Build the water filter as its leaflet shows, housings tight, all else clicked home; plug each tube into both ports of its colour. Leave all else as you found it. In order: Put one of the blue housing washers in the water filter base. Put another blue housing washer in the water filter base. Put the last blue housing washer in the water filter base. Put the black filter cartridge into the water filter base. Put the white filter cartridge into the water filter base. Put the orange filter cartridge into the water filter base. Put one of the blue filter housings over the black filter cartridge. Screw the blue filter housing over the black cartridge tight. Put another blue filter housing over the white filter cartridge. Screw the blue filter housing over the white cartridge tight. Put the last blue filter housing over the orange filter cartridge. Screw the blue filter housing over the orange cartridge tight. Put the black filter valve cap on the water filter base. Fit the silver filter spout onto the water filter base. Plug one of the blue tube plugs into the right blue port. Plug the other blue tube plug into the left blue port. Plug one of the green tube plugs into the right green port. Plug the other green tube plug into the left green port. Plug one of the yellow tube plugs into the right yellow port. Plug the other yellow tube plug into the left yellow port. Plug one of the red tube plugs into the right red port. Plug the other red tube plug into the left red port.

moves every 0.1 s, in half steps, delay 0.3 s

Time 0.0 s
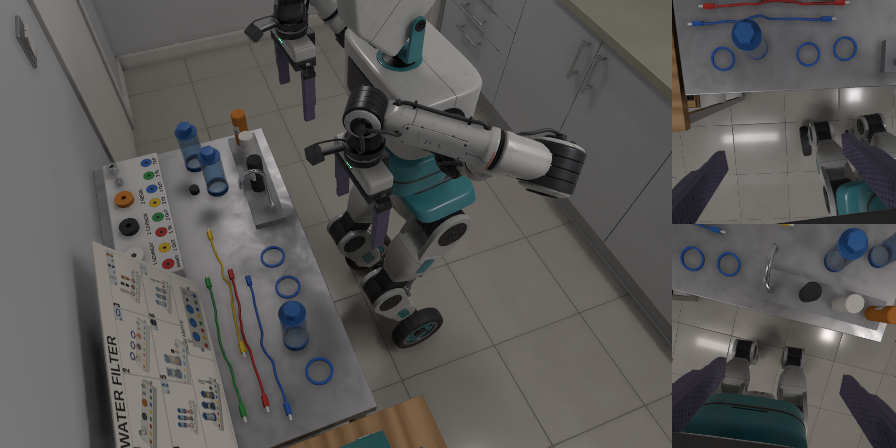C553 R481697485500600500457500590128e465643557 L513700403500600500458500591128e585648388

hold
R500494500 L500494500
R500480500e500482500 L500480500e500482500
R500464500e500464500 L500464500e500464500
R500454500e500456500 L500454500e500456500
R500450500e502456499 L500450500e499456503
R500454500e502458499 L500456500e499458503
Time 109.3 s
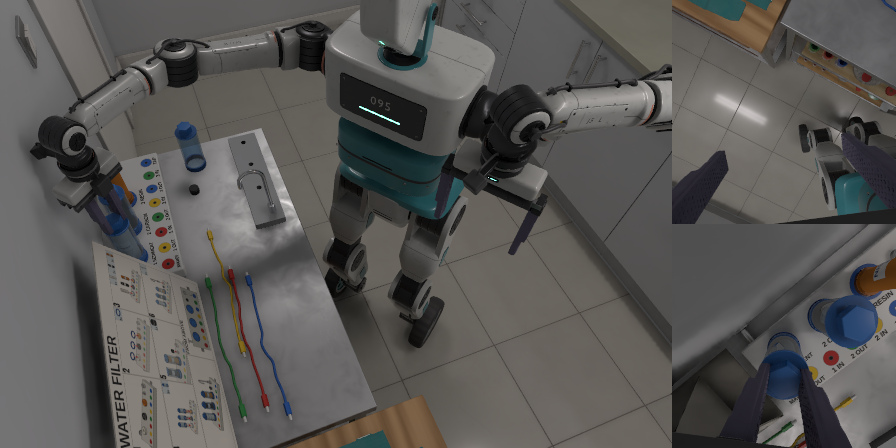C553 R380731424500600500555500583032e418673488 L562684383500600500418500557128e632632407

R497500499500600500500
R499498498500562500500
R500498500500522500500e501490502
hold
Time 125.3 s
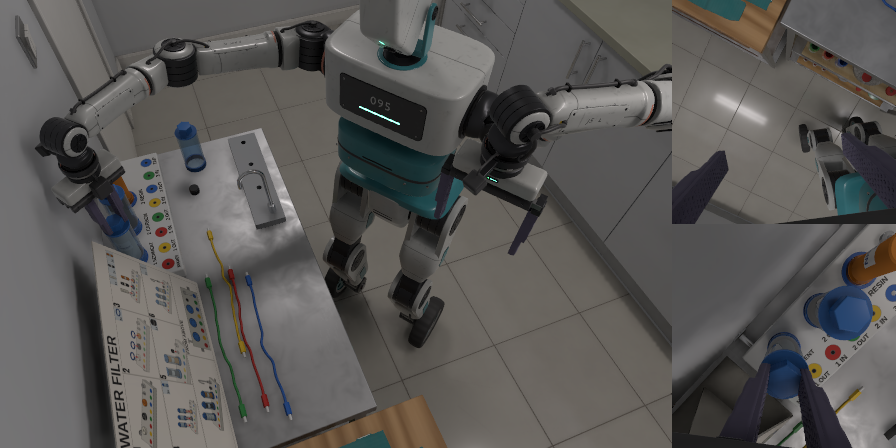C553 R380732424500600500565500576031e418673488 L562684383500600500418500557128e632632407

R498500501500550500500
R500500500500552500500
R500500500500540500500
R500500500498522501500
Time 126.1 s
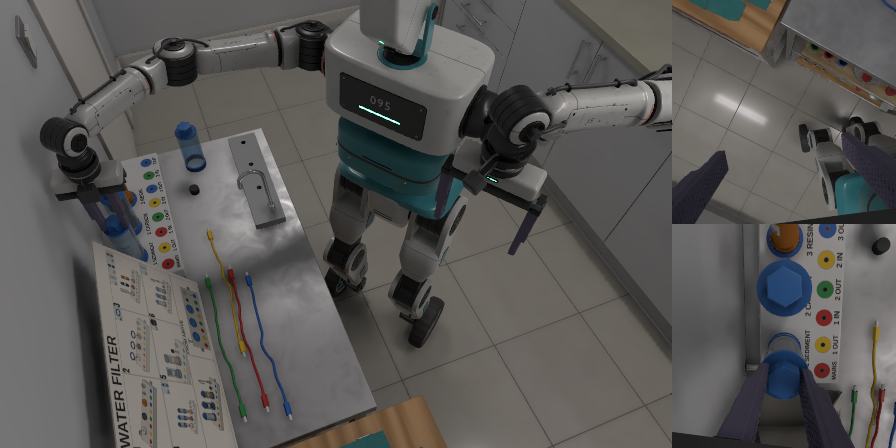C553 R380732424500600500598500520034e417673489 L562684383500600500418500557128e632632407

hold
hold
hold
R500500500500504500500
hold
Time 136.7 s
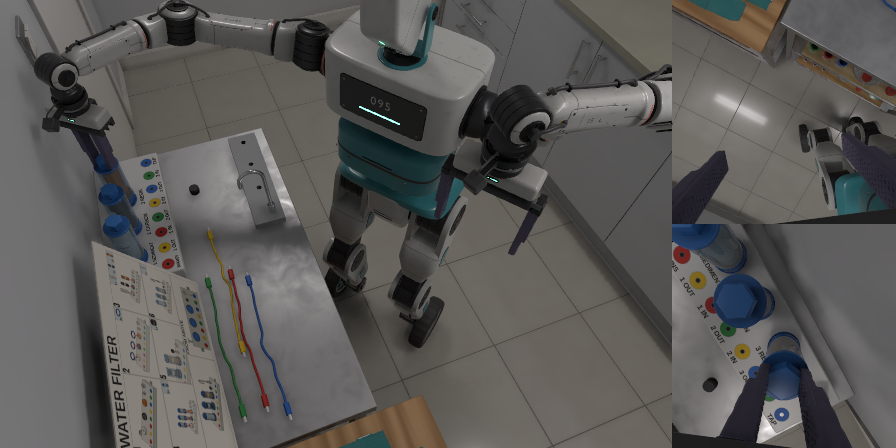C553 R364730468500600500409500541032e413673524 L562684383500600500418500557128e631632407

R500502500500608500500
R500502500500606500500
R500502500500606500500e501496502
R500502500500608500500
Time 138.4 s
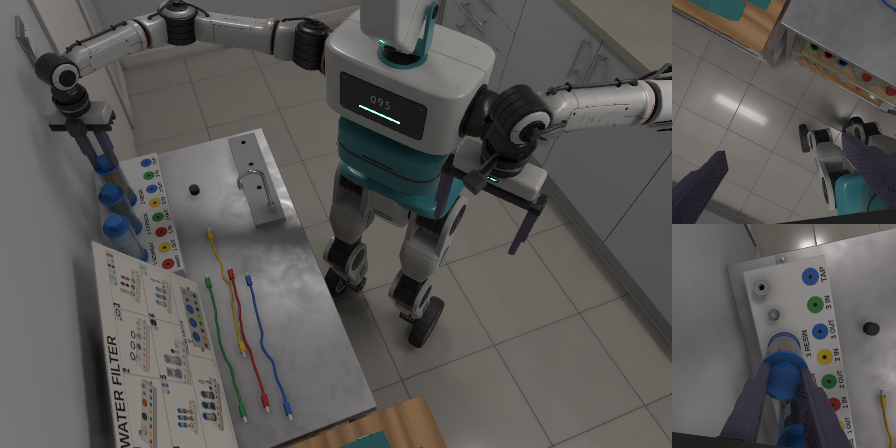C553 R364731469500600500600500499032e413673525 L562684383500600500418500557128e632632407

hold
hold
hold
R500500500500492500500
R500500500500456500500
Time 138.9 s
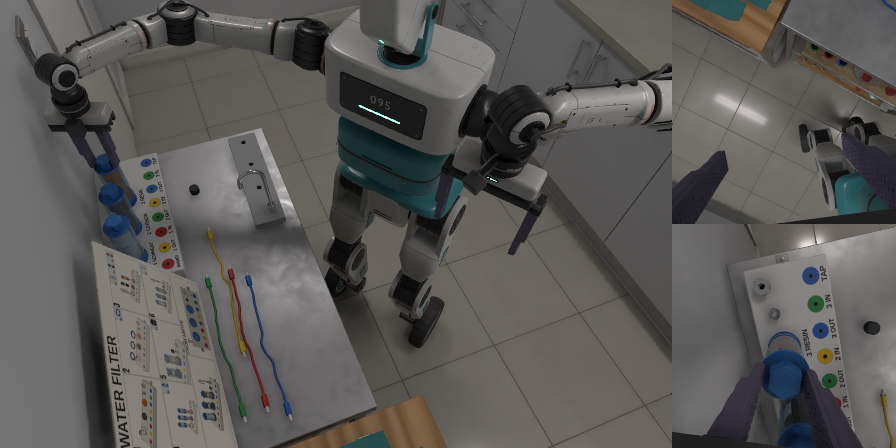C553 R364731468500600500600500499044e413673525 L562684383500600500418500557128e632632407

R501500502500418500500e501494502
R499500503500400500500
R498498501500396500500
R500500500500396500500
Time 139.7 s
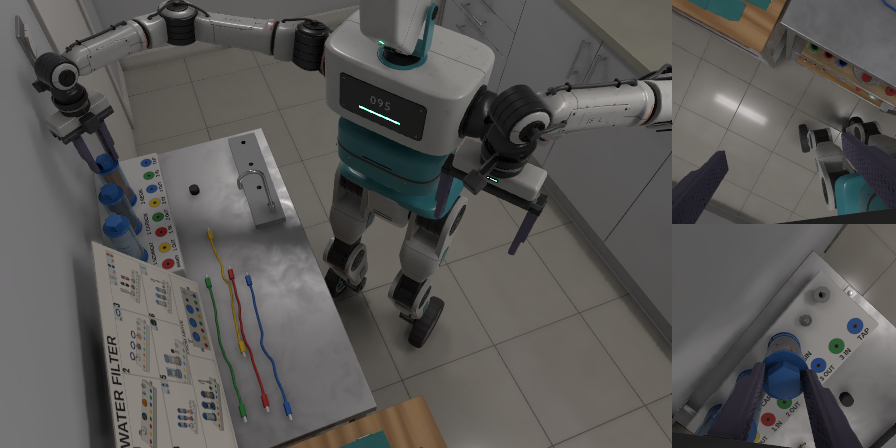C553 R364731469500600500554500584044e413673525 L562684383500600500418500557128e632632407

R500502500500396500500
R500500500500398500500e502494499
R500500500501398502500
R500498500501396502500
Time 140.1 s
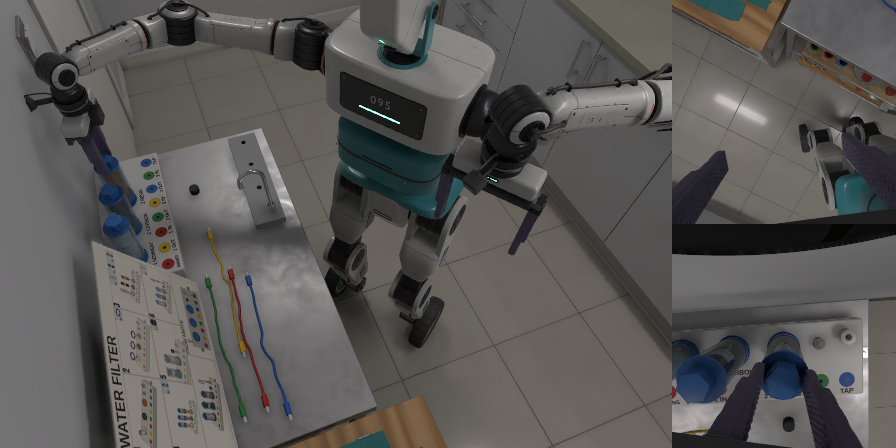C553 R364731469500600500478500598044e413674525 L562684383500600500418500557128e632632407

R500500500502396499500
R500502500500398500500
R500500500500404500500
R500500500500440500500
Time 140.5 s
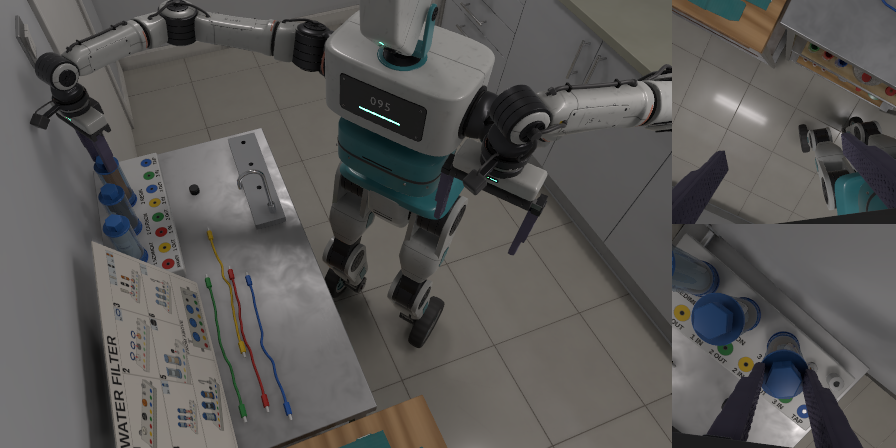C553 R364730469500600500416500554044e413673525 L562684383500600500418500557128e631632407

R500500500500480500500
hold
R500500500500500500460
R500500500500500500460
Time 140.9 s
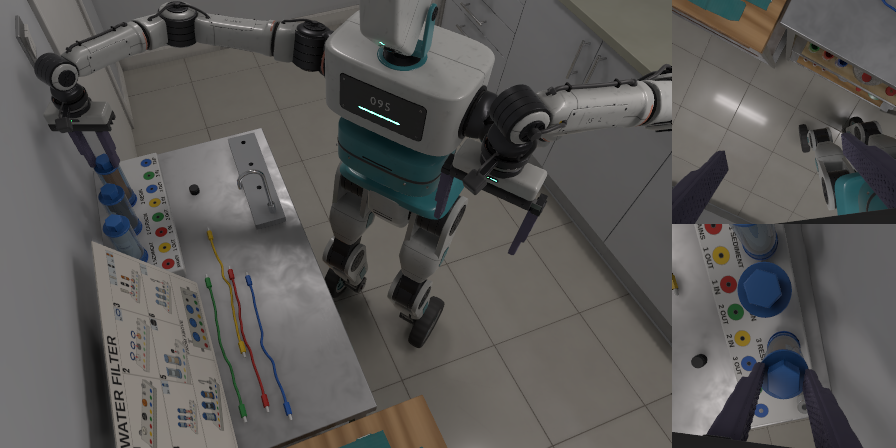C553 R364731469500600500400500501044e413674525 L562684383500600500418500557128e631632407

R500500500500502500460
R498500501500502500466
R498500501500508500500e500494500
R498500501500544500500e501492502
R498500501500582500500
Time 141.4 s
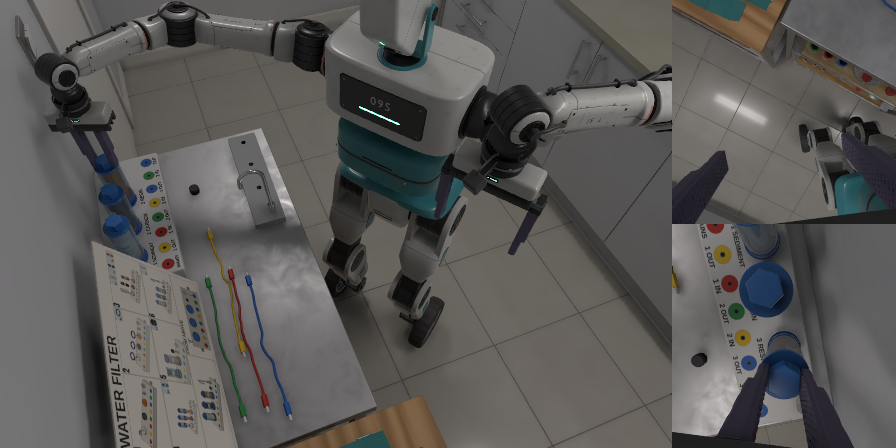C553 R364731469500600500400500501033e413674525 L562684383500600500418500557128e631632407

R498500501500600500500
R498500501500604500500
R498500501500604500500e500498500
R498500501500604500500
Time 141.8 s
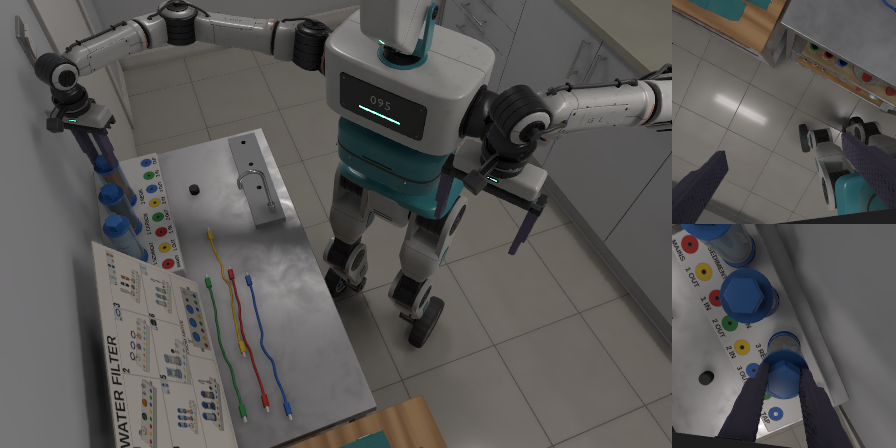C553 R364731469500600500405500532033e413673525 L562684383500600500418500557128e632632407

R498500501500604500500
R498500501500606500500e500498500
R498500501500606500500
R498500501500604500500
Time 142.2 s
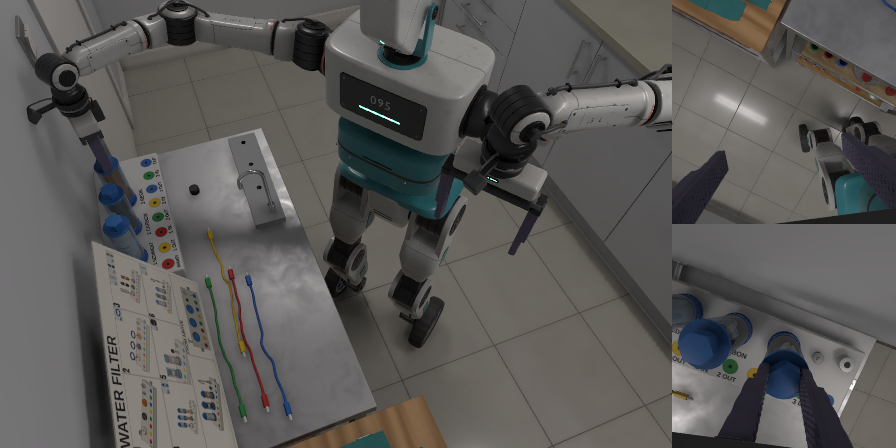C553 R364731469500600500455500590033e413674525 L562684383500600500418500557128e632632407

R498500501500604500500e499498498
R498500501500604500500
R498500501500604500500
R498500501500606500500e502494499
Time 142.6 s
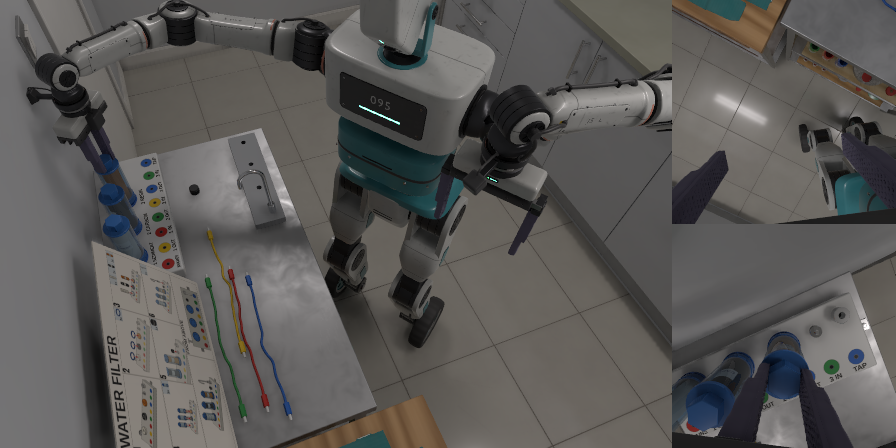C553 R364731469500600500532500595033e413674525 L562684383500600500418500557128e632632407

R498500501500606500500
R498500501500598500500
R498500501500560500500
hold
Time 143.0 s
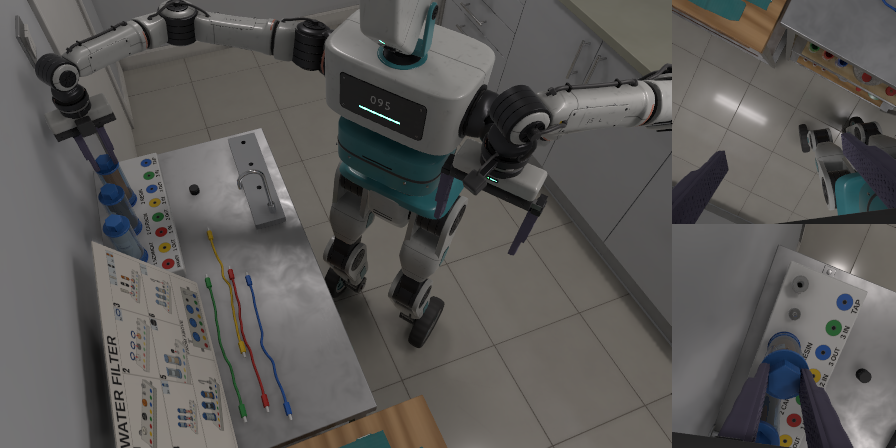C553 R364731468500600500590500544033e413673525 L562684383500600500418500557128e632632407

R499500503500504500500
hold
hold
R498500501500500500511
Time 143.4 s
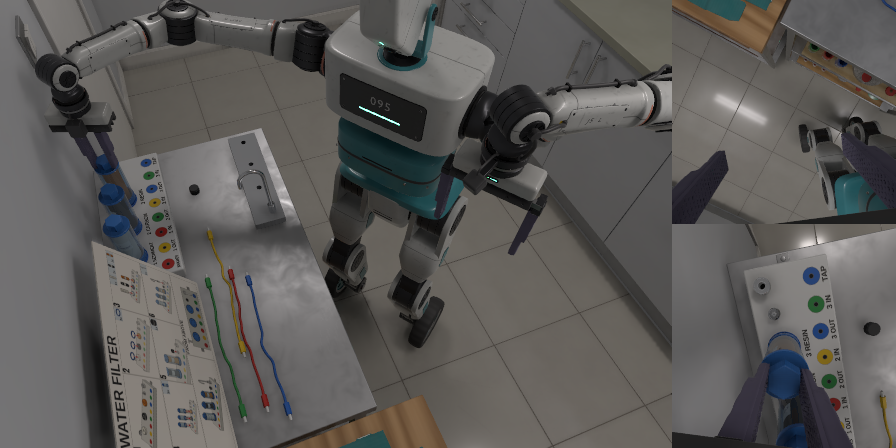C553 R364731468500600500600500500033e413673525 L562684383500600500418500557128e631632407

hold
hold
hold
R500500500500492500500
R500500500500454500500
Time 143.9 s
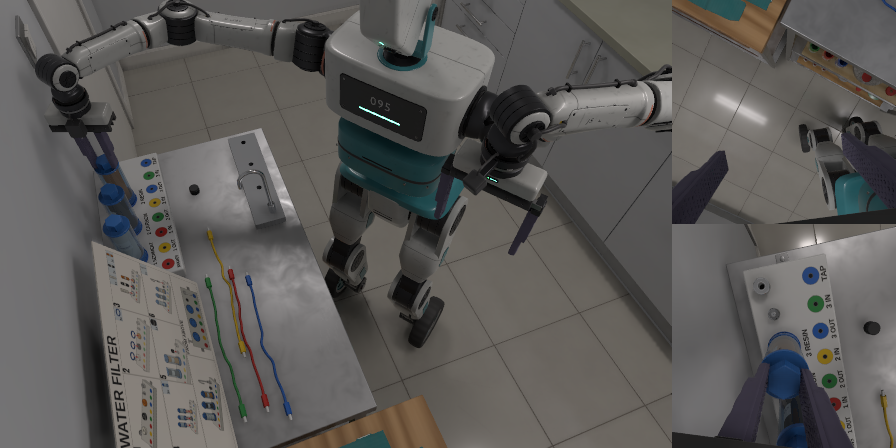C553 R364731468500600500600500499037e413673525 L562684383500600500418500557128e631632407

R501500502500414500500
R501500502500396500500e500494500
R500500500500394500500
R499500498500394500500
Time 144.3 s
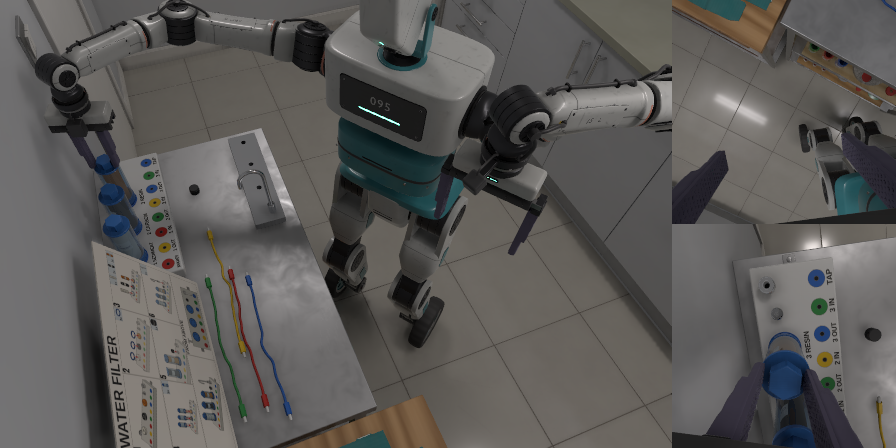C553 R364731469500600500599500514044e413673525 L562684383500600500418500557128e631632407

R500500500502392499500
R500500500500392500500
R500500500500394500500
R500500500500394500500e500496500
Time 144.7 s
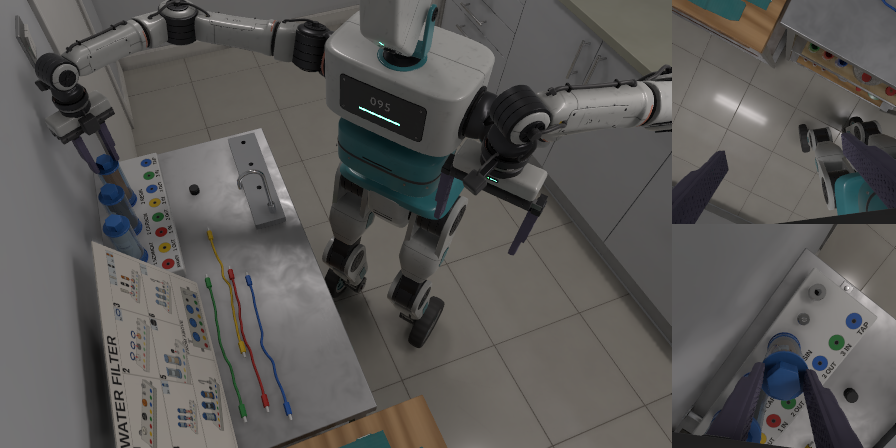C553 R364731469500600500559500580044e413673525 L562684383500600500418500557128e631633407

R500500500500392500500
R500500500500392500500
R500500500500394500500
R500500500500394500500e499498498
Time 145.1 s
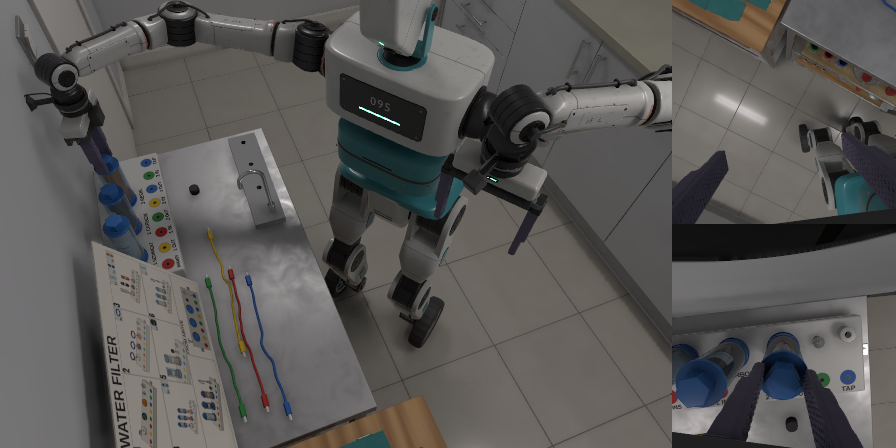C553 R364731469500600500482500598044e413673525 L562684383500600500418500557128e631632407

R500500500500392500500
R500500500500392500500
R500500500500400500500
R500500500500438500500
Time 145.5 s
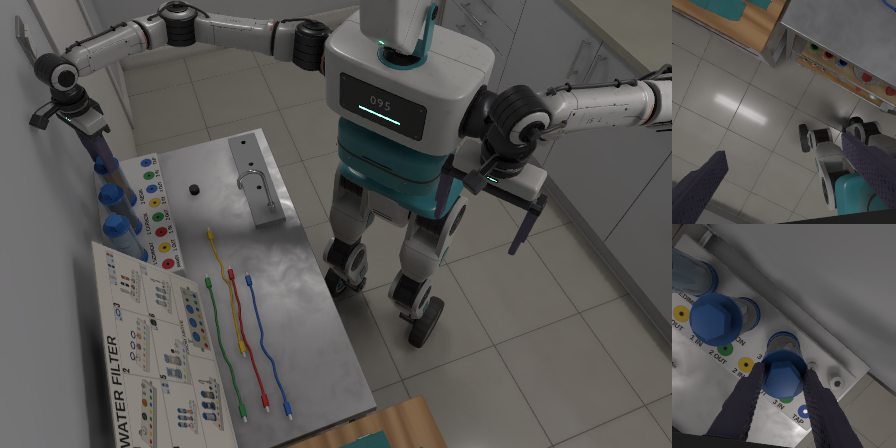C553 R364731469500600500416500554044e413674525 L562684383500600500418500557128e632632407

hold
R500500500
R500500500500500500460
R500500500500500500460
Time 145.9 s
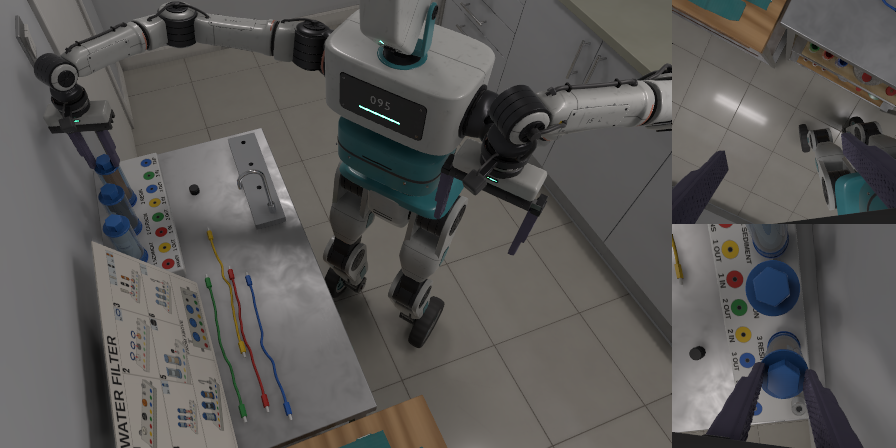C553 R364731469501600500401501490044e413674524 L562684383500600500418500557128e632632407

R500500500500500500460
hold
R500500500500500500464
hold
R500500500498508501500
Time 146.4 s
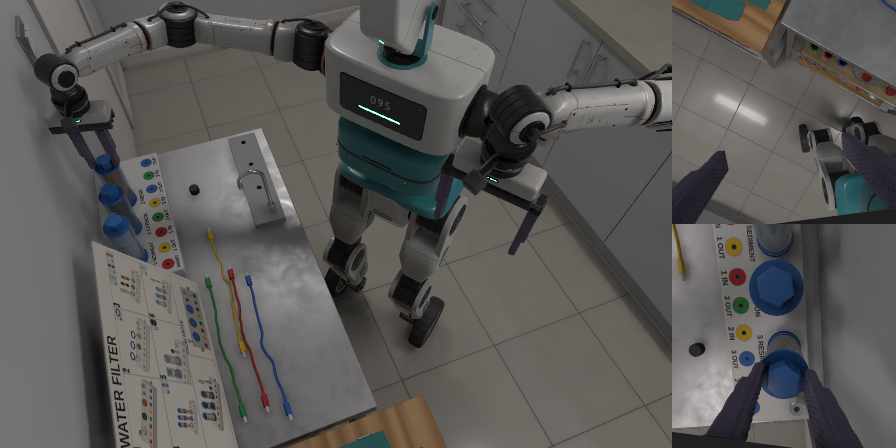C553 R364731469500600500401500489036e413674524 L562684383500600500418500557128e632632407

R498500501500546500500e502494503
R497500499501586502500
R498500501501604502500
R498500501501608502500
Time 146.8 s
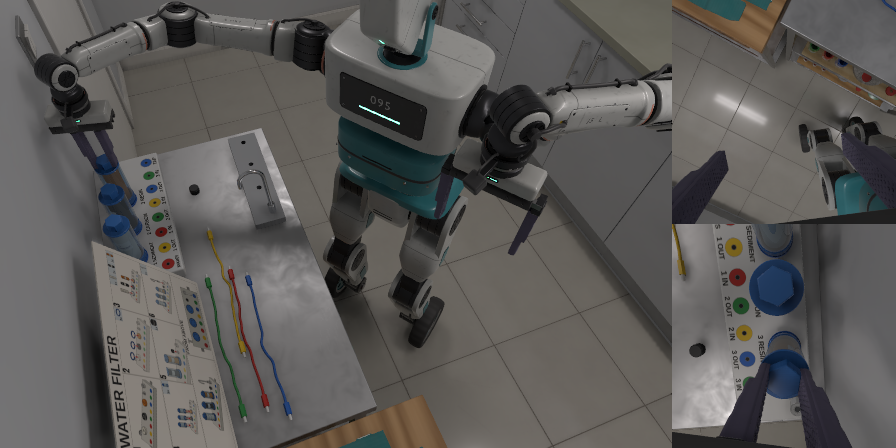C553 R364731469501600500400501491032e413674525 L562684383500600500418500557128e632632407

R498500501501608502500e500496500
R498500501501608502500
R498500501501608502500
R498500501501608502500e499498498
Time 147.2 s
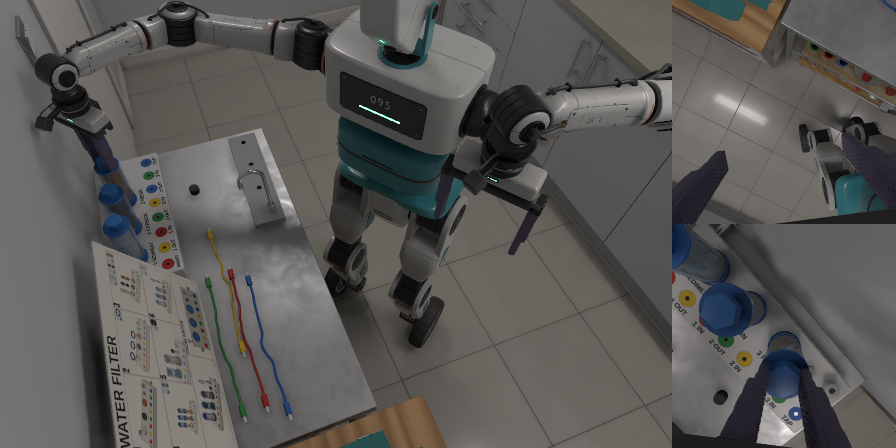C553 R364731469501600500419501559032e413674525 L562684383500600500418500557128e632632407

R498500501500608500500
R498500501502608499500
R498500501502606499500e501496497
R498500501502606499500
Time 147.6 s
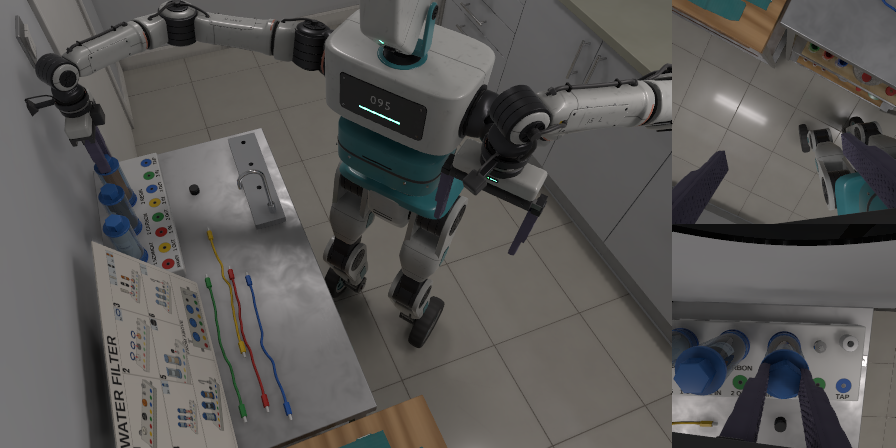C553 R365731469500600500488501599032e413674525 L562684383500600500418500557128e632632407

R497500502502608499500
R497500502502608499500e502492496
R498500501502608499500
R499500503502600499500
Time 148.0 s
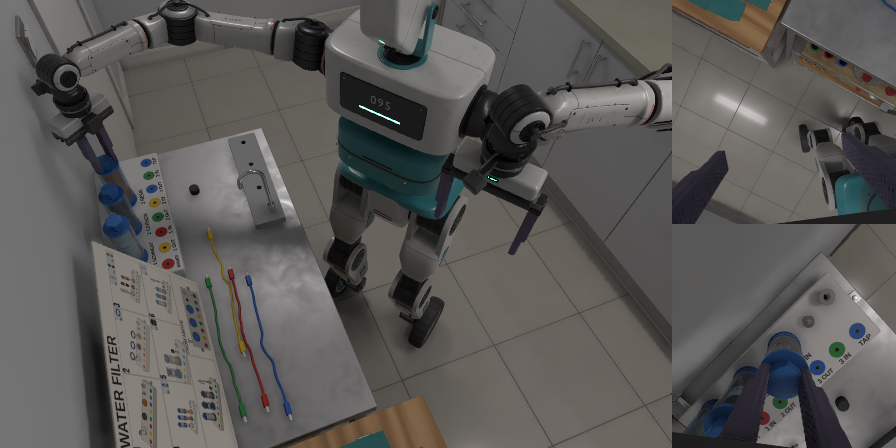C553 R365731468500600500563500577032e413673525 L562684383500600500418500557128e632632407

R499500503502562499500
R499500503500522500500
hold
hold
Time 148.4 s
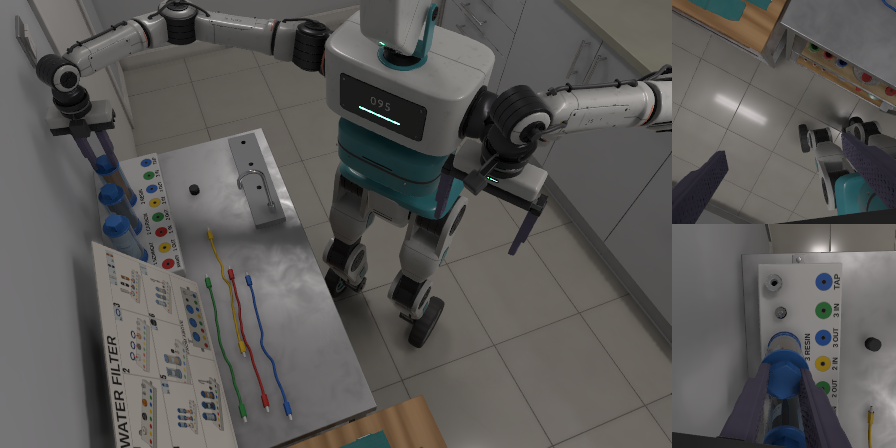C553 R364731468500600500600500509032e413673525 L562684383500600500418500557128e631632407

R499500503500500500512
hold
hold
hold
R500500500499492498500
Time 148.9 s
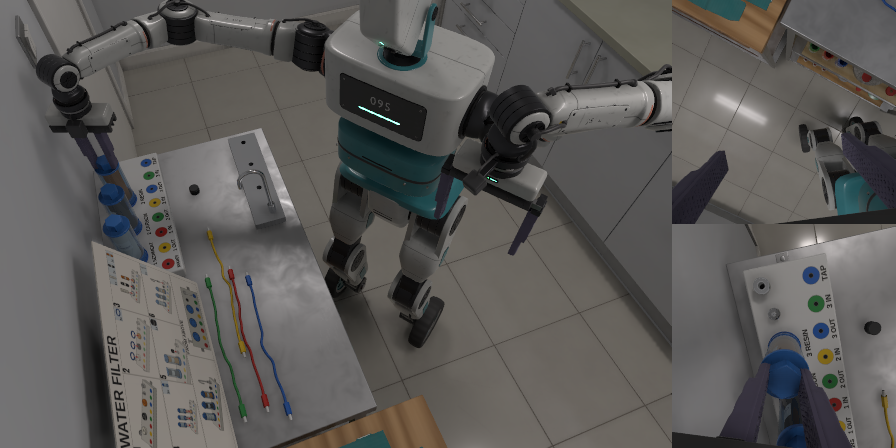C553 R364731468500600500600500499032e413673525 L562684383500600500418500557128e631632407

R499500498502456499500
R500500500502416499500
R500500500500400500500
R500500500498398501500e499496503
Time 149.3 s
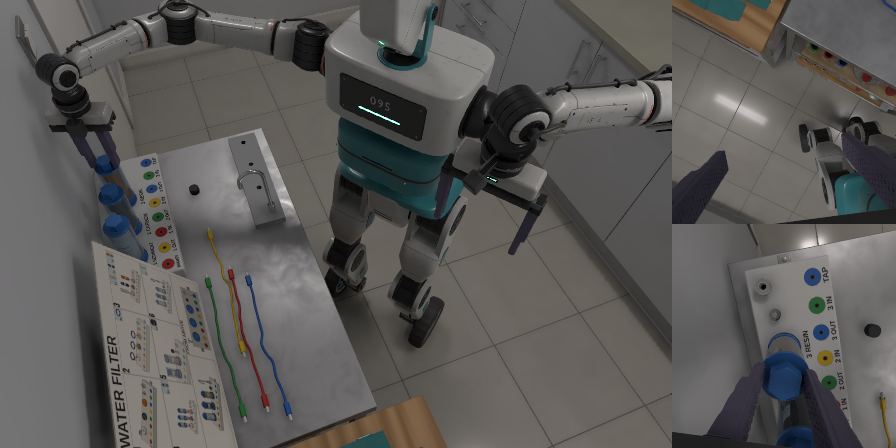C553 R364731469500600500600500505044e413673525 L562684383500600500418500557128e631632407

R500500500500398500500
R500498500500396500500
R500500500500396500500
R500500500500398500500
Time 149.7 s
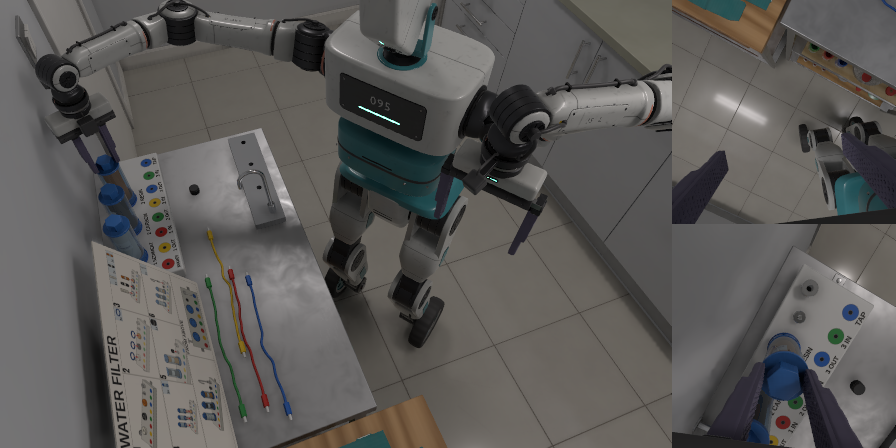C553 R364731469500600500570500572044e413673525 L562684383500600500418500557128e632632407

R500502500500398500500e499496498
R500500500500396500500
R502498499500396500500
R500502500502398499500
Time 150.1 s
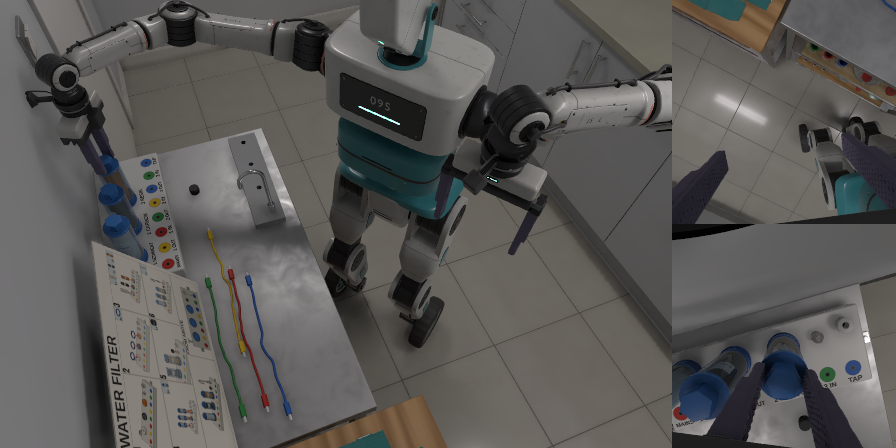C553 R364731469500600500498500600044e413674525 L562684383500600500418500557128e632632407

R500502500500398500500
R500500500500396500500e501498502
R500500500500396500500
R499500498500404500500
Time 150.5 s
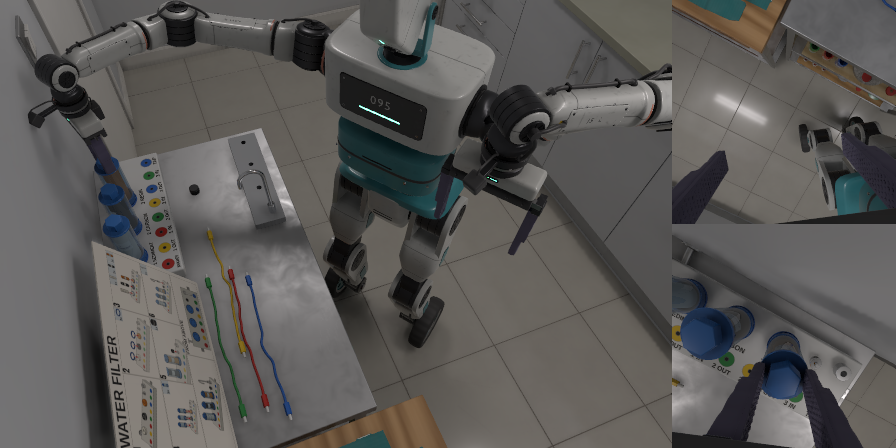C553 R364732469500600500428500570044e413674525 L562684383500600500418500557128e632632407

R500500500500442500500
R500500500500480500500
hold
R500500500500500500460
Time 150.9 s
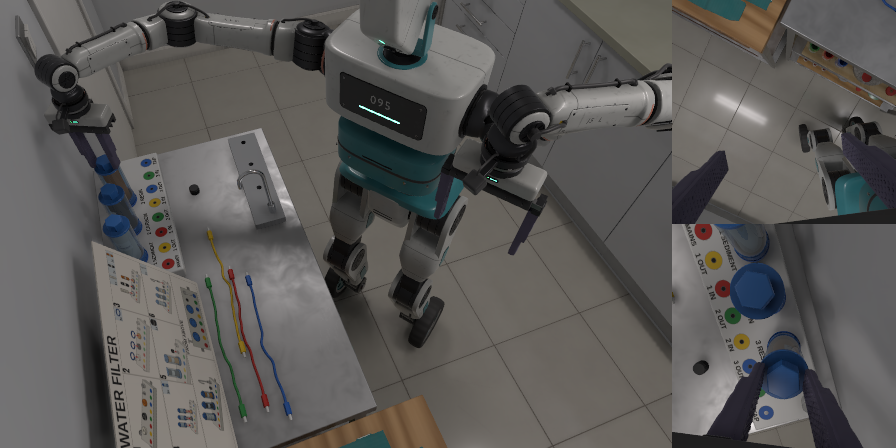C553 R364731469500600500400500505044e413674525 L562684383500600500418500557128e632632407

R500500500500500500460
R500500500500500500460
R500500500500502500460
hold
hold
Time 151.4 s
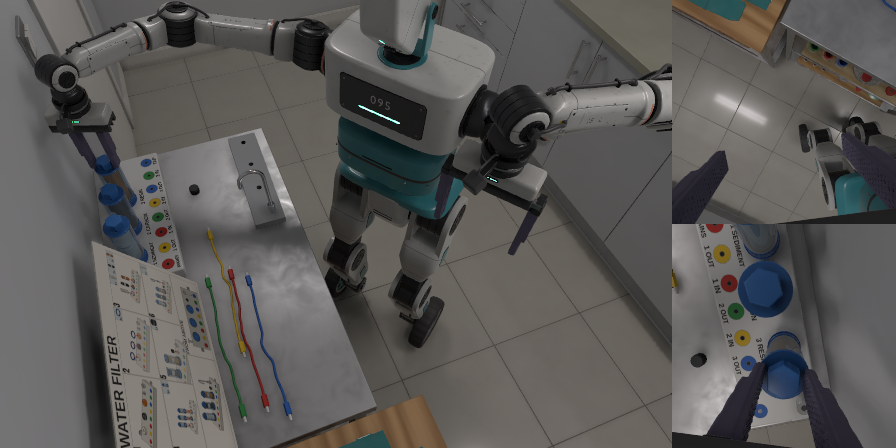C553 R364731469500600500400500501040e413674525 L562684383500600500418500557128e632632407

R498500501501506502500
R498500501501540502500
R498500501501578502500e501496502
R498500501501596502500
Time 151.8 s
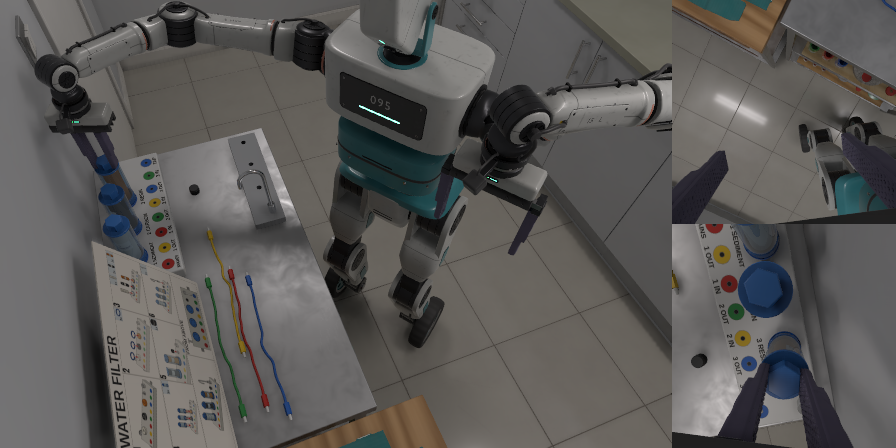C553 R364731469501600500400501501033e413674524 L562684383500600500418500557128e632632407

R498500501501598502500
R498500501501598502500e501496502
R498500501501598502500
R498500501501598502500
